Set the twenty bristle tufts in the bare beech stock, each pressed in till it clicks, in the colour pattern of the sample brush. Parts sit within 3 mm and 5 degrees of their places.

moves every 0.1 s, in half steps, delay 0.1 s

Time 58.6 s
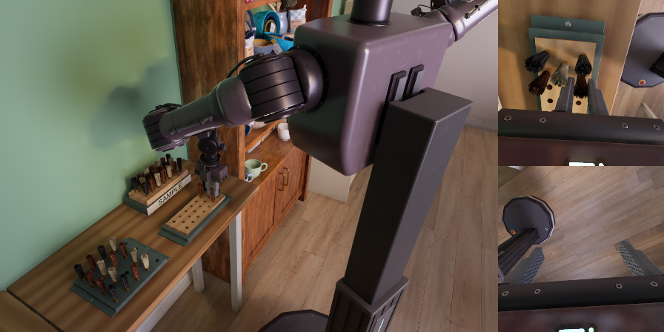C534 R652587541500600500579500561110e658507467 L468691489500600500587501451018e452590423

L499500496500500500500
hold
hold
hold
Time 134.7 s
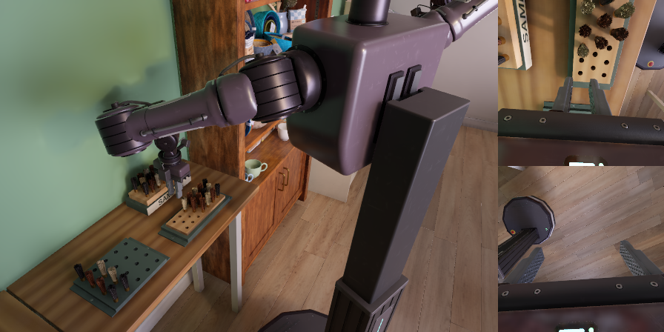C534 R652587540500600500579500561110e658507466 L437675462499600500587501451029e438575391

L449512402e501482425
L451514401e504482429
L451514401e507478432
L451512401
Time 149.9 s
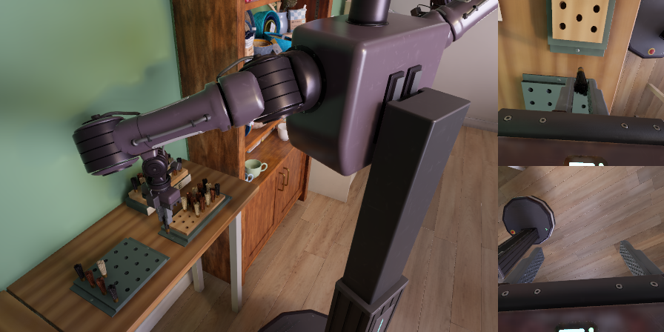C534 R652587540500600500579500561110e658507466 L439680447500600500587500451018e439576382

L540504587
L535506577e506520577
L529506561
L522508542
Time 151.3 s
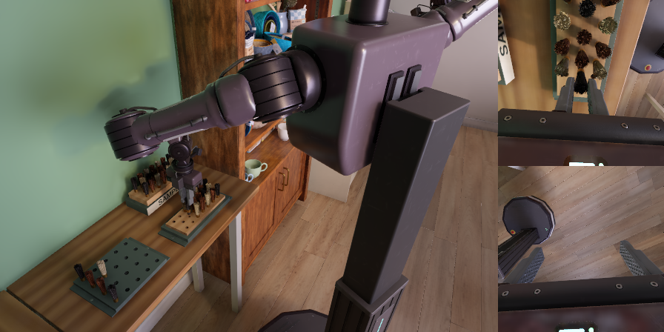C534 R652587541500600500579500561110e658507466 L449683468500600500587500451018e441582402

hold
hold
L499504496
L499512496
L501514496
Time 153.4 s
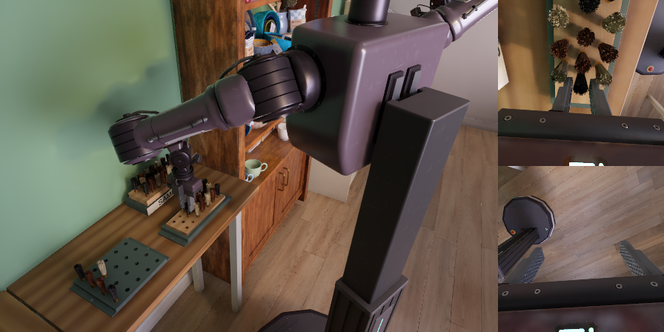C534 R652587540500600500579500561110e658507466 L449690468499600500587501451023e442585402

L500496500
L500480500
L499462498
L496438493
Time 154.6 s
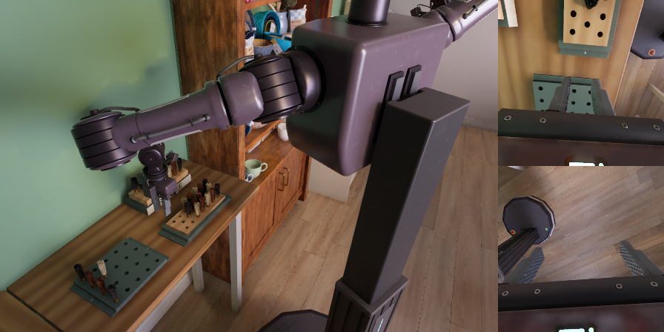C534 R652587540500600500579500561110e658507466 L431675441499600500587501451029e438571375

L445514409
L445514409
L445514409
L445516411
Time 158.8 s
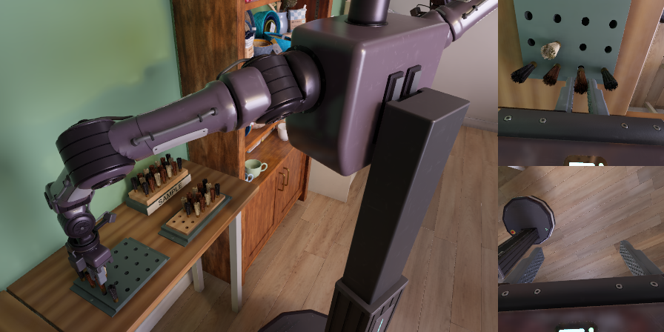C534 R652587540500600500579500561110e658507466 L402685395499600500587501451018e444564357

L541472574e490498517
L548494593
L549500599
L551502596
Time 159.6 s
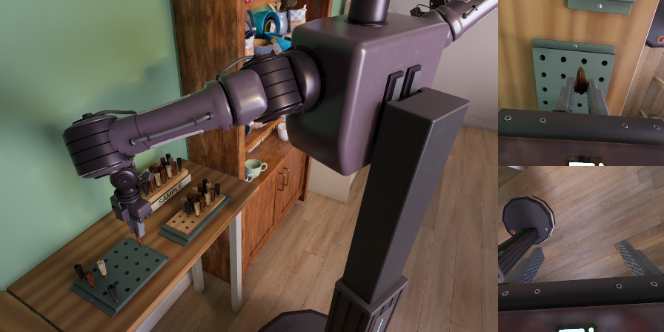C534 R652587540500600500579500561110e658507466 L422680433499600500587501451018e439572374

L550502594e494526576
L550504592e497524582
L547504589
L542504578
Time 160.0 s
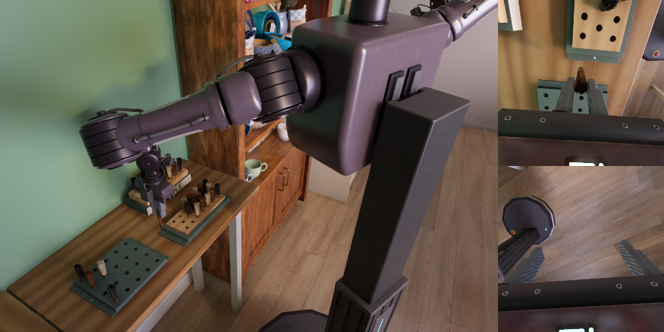C534 R652587540500600500579500561110e658507466 L433680454500600500587500451018e439577391

L536506563
L526508545
L516510527
L507510511
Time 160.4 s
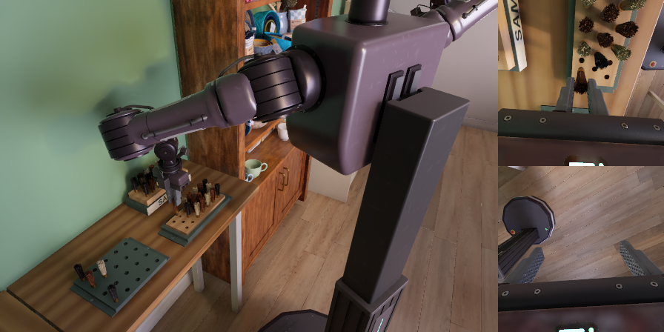C534 R652587541500600500579500561110e658507466 L440682467499600500587500451018e441581401

L502506501
hold
hold
hold
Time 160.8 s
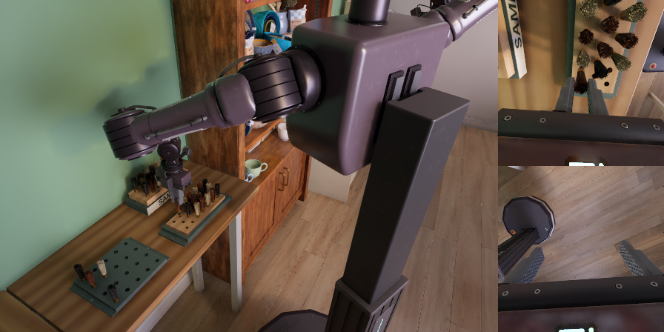C534 R652587540500600500579500561110e658507466 L440683468499600500587501451018e441582401

hold
hold
L499500496
hold
hold
L499498496
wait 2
L501506498
L501512498
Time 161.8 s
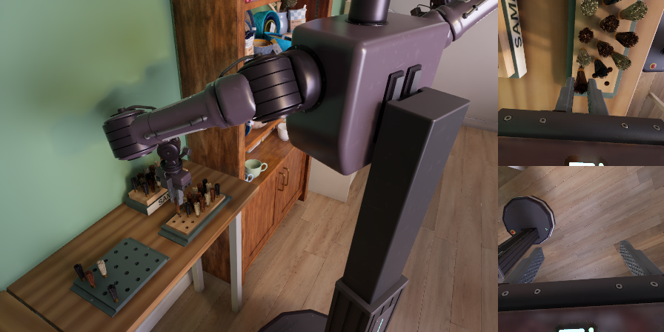C534 R652587540500600500579500561110e658507466 L440683468499600500587501451018e441582401

L501516498
L501514498
L501516498
L499518498
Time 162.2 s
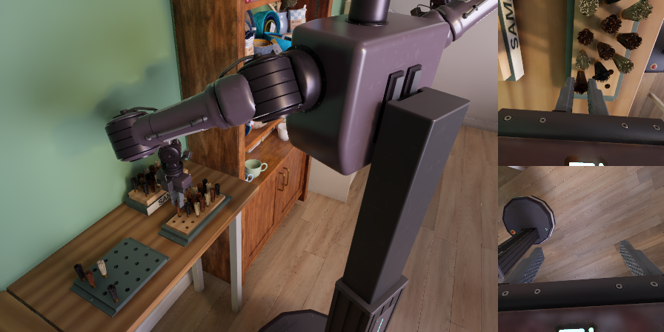C534 R652587540500600500579500561110e658507466 L441687468500600500587500451018e442583402

L499520496
L499522496
L501522496
hold
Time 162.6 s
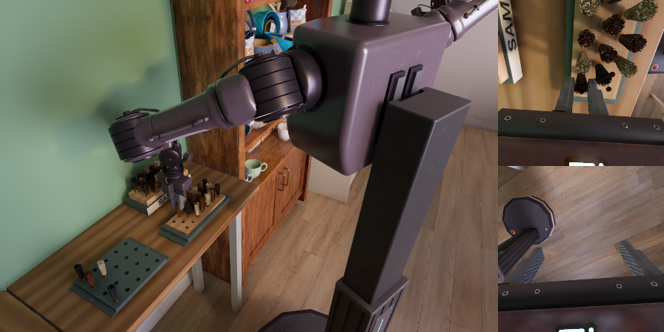C534 R653587540500600500579500561110e658507466 L441689468499600501587501451019e442584403

L501520496
hold
L501514496
L501506496
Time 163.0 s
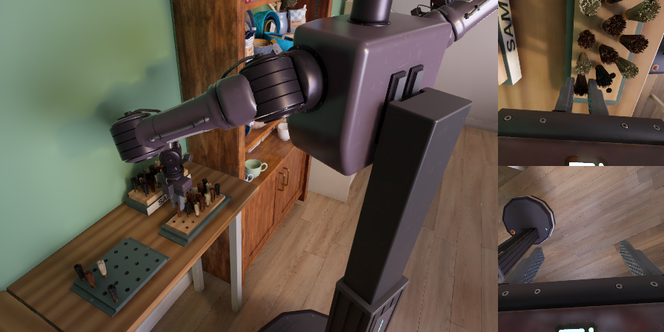C534 R652587540500600500579500561110e658507467 L441690468499600500587501451018e442585403

L501500496500500500510
L501498496500500500505
hold
L501496496
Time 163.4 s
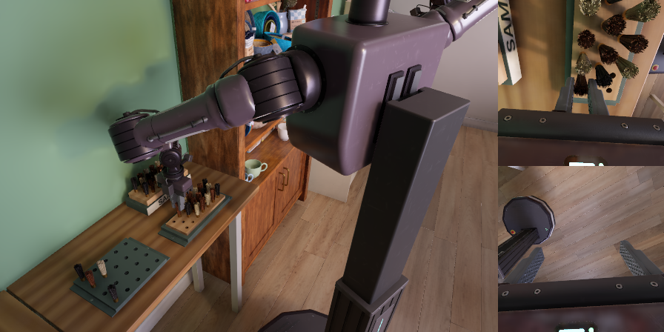C534 R652587541500600500579500561110e658507466 L440690468499600500587501451028e442584403

hold
hold
L499496498
L498482499
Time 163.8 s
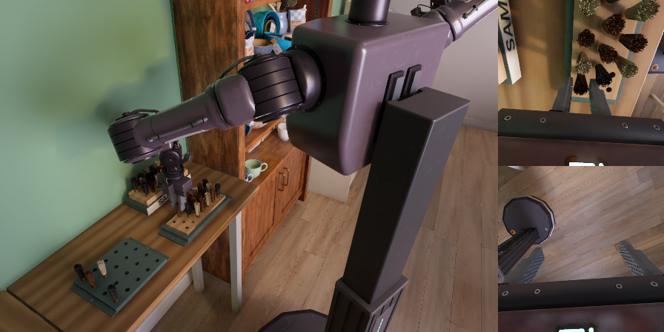C534 R652587540500600500579500561110e658507466 L441689468499600500587501451023e442584402

L497464497
L498442492
L494428487500500500506
L476436465e483462467
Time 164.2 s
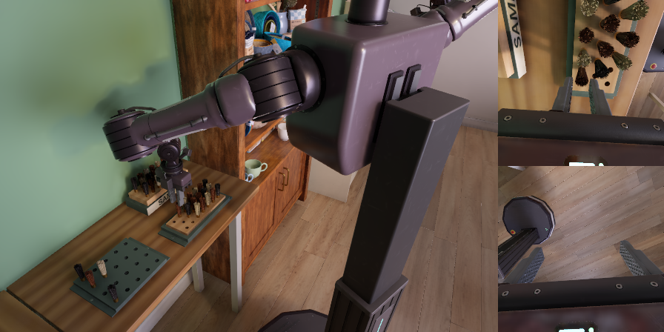C534 R652587541500600500579500561110e658507466 L440680468499600501587501451023e440579398

L459458441
L448486423
L442506416499500498500
L442514414
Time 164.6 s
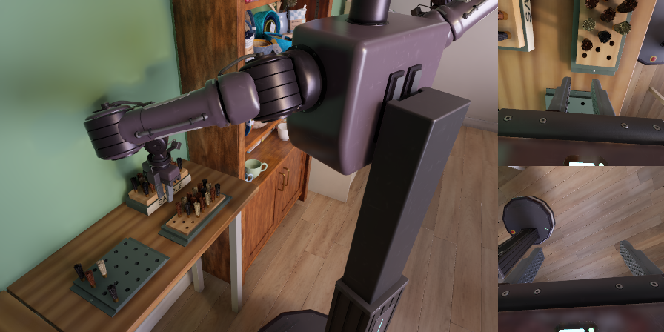C534 R652587540500600500579500561110e658507466 L431673454499600500587501451029e438573385

L442516414
L442516416
L442514416
L442514416
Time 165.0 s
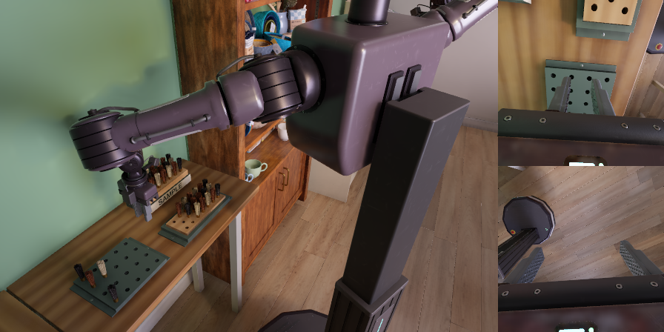C534 R652587540500600500579500561110e658507466 L418676436500600500587500451029e439570373

L442514416
L442516416
L442516416
L445516419
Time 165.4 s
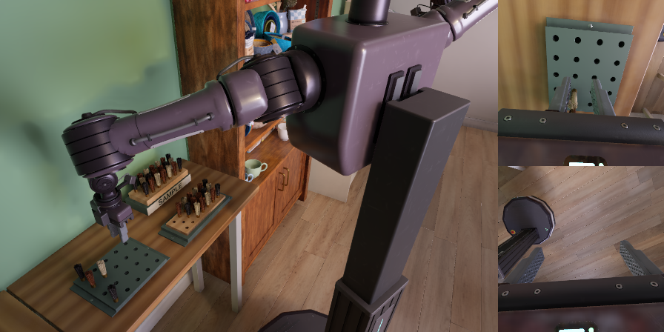C534 R652587540500600500579500561110e658507466 L404680418500600500587500451029e440568367

L447516425
L456516435
L466514449
L479514466
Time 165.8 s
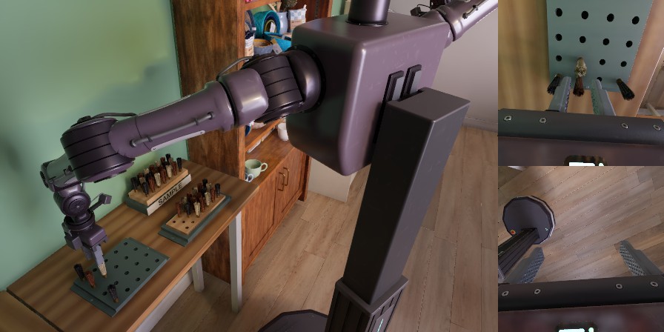C534 R652587540500600500579500561110e658507466 L393683402500600500587500451029e441569366

L489514482
L496508493
hold
hold
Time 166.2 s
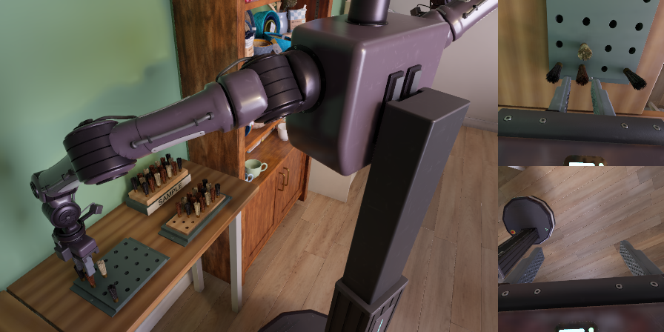C534 R652587540500600500579500561110e658507466 L391686399500600500587500451029e441571367

hold
hold
L504498499
Le497494503
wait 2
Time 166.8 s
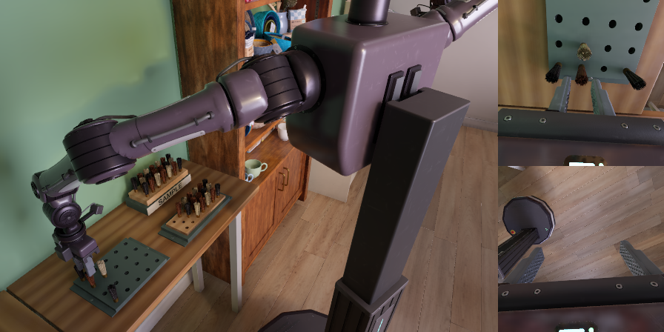C534 R652587540500600500579500561110e658507466 L391686399500600500587500451029e440570367

L504500499
hold
L502508499
L501520498
L503526495
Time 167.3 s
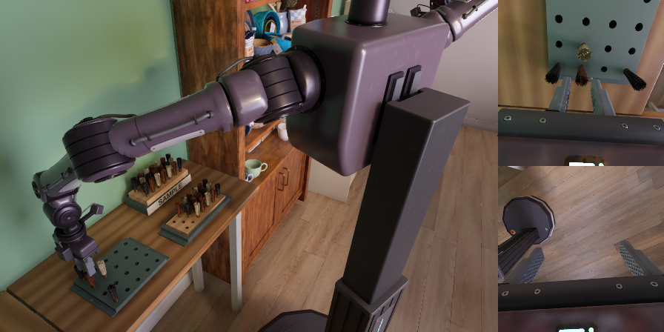C534 R652587540500600500579500561110e658507466 L391687399500600500587500451029e440571368

L501522498
L502514499
L502506499
hold
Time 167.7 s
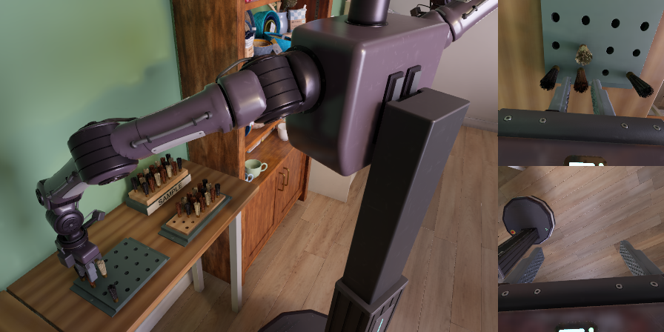C534 R652587540500600500579500561110e658507466 L391692399500600500587500451029e440573370

hold
L502500499500500500471
hold
hold
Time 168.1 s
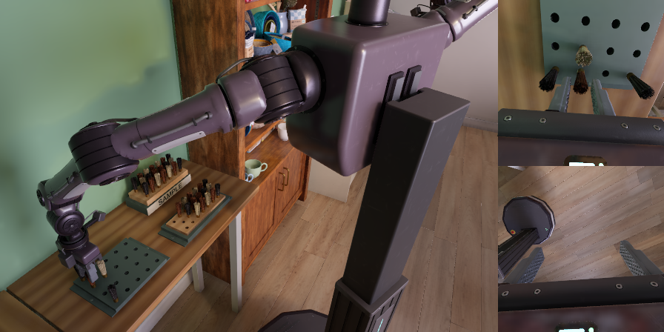C534 R652587540500600500579500561110e658507466 L391692399500600500587500451029e440574370

L501498498
hold
hold
hold
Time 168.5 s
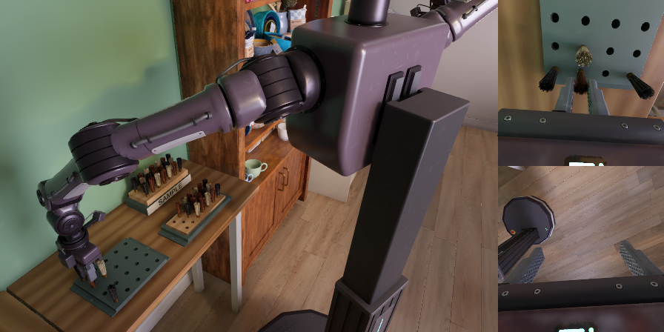C534 R652587540500600500579500561110e658507466 L391692399500600500587500451018e440573370

hold
L500496500
L500480500
L501462498
L503440497
L506424498
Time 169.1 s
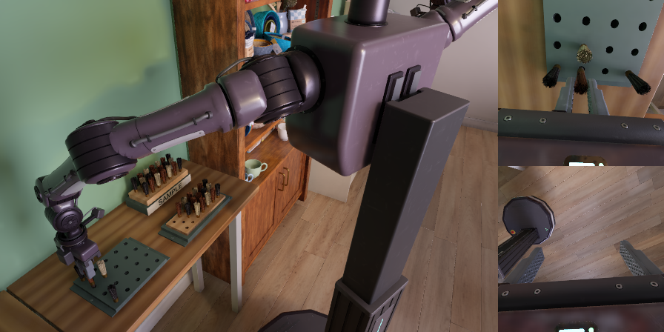C534 R652587540500600500579500561110e658507466 L391687399500600500587500451018e441569366

L510414508
L522416521
L542450542
L562490560
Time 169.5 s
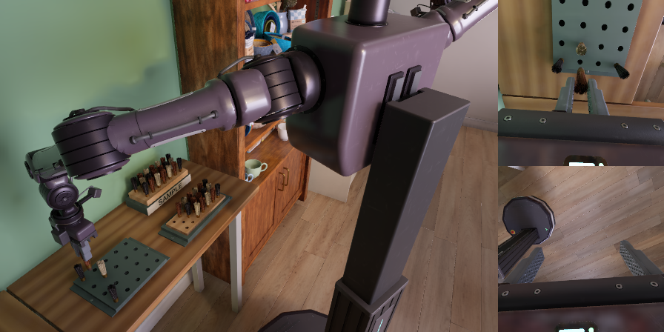C534 R652587540500600500579500561110e658507466 L395669402499600500587501451018e442562359

L571510570
L571514572
L571514572
L573514570e488514534
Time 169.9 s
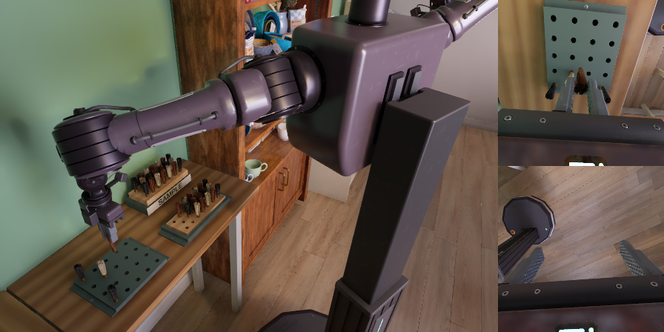C534 R652587540500600500579500561110e658507466 L410671418500600500587500451018e441565363

L572514568
L570514568
L570516568
L571514570
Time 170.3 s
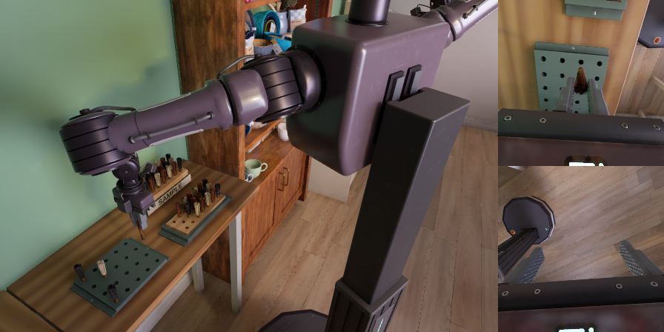C534 R652587540500600500579500561110e658507466 L425674433500600500587500451018e439569372

L571514570
L568514569
L568516567
L564518561e503528565
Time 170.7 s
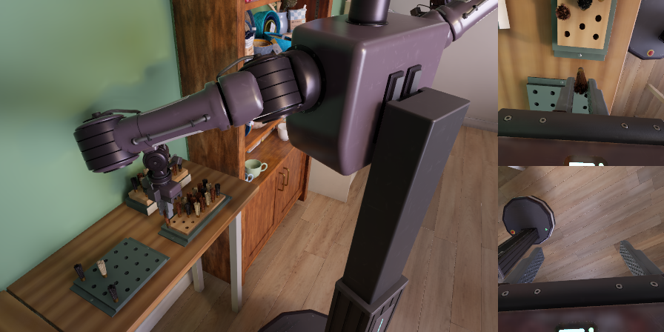C534 R652587540500600500579500561110e658507466 L441678449500600500587500451018e439577384

L553516552e505524559
L540514541e507520548
L527516524
L515514510
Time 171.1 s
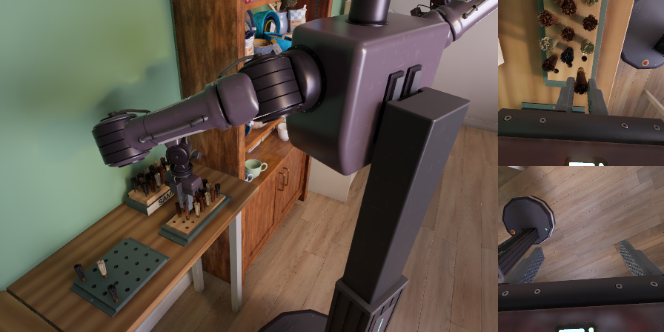C534 R652587541500600500579500561110e658507466 L452682460500600500587500451018e440581395

L505508503
hold
hold
hold
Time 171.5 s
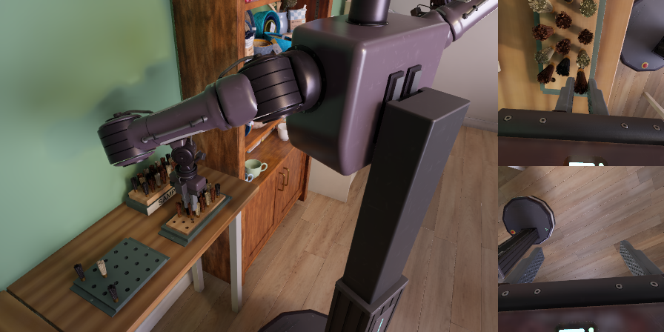C534 R652587540500600500579500561110e658507466 L453683461500600500587500451018e440582396

hold
hold
L499500496
L498500494
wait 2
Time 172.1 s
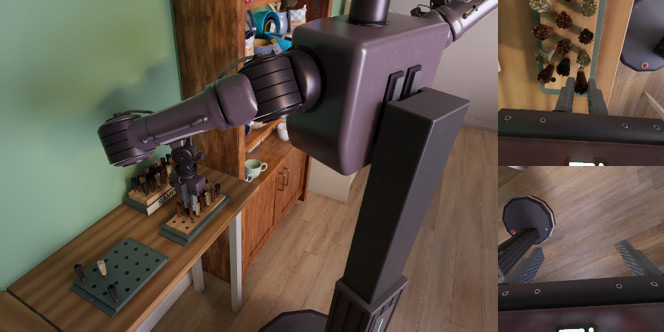C534 R652587540500600500579500561110e658507466 L453683461500600500587500451018e440582395

hold
L501506498
L501512498
L501514498
L499514498
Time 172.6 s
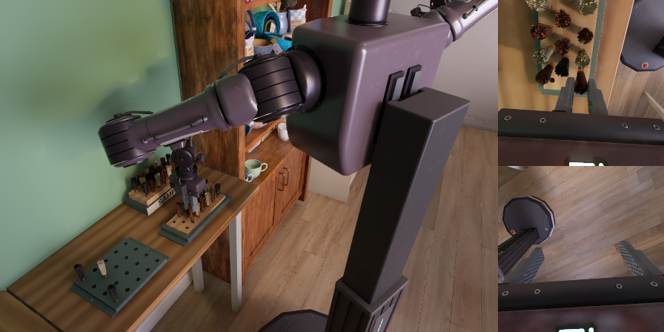C534 R652587540500600500579500561110e658507466 L453686461500600500587500451018e441583396

L499516498
L499518498
L501522498
L501522496
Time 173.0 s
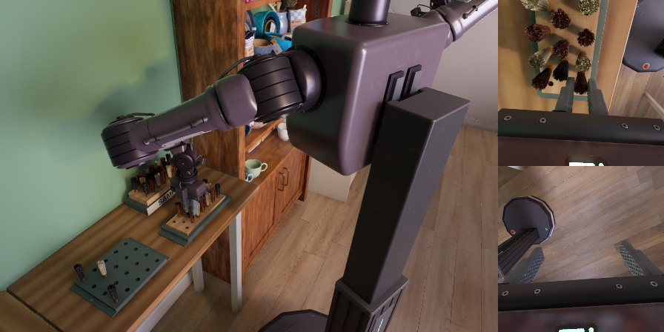C534 R652587540500600500579500561110e658507466 L453689461500600500587500451018e441584397

L500522494
hold
hold
hold
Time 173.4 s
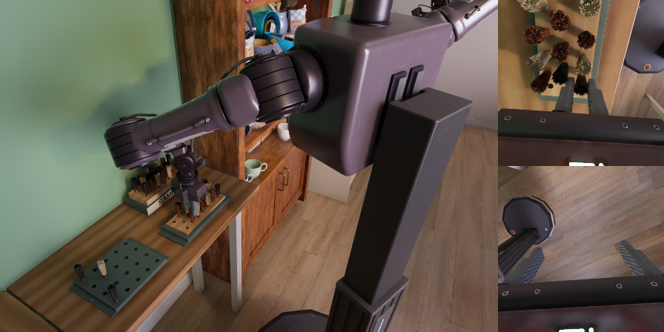C534 R652587540500600500579500561110e658507467 L453690462500600501587501451018e442585397

L498508492
L498500492498498501510
L498498494498498501505
L501498496500500500500
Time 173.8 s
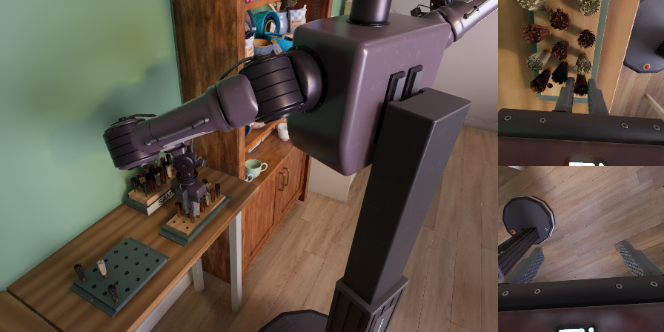C534 R652587541500600500579500561110e658507466 L453690461500600500587500451018e442585397

hold
hold
L499498498
L499496498
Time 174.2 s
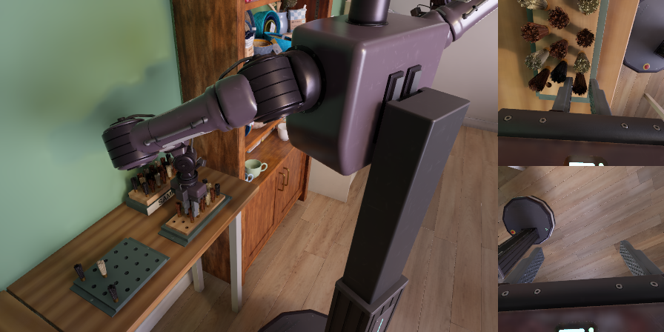C534 R652587540500600500579500561110e658507466 L453690461500600500587500451023e441584397

L499482498
L499462498
L494438493
L485428483500500500506
